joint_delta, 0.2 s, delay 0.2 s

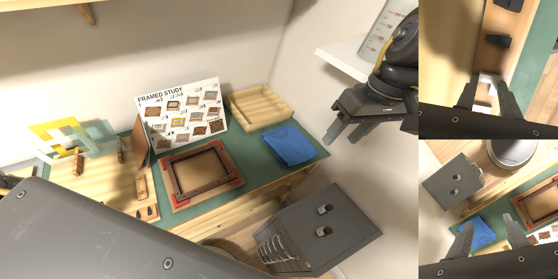R joints 132 24 -114 117 -68 32 157, 450 -170 462, 0 0 -100, -42 91 0, 50. L joints 47 86 -133 122 -5 -34 -133, 100 483 33, 0 -1 -100, -76 -65 0, 34. Torso joints 839. Base. Head 20 52. Camera 121 26 767, 58 21 -79, 34 -94 0

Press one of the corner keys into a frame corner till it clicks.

R500501500501500500500500 L524537523541442488514466 B500500500 E500500
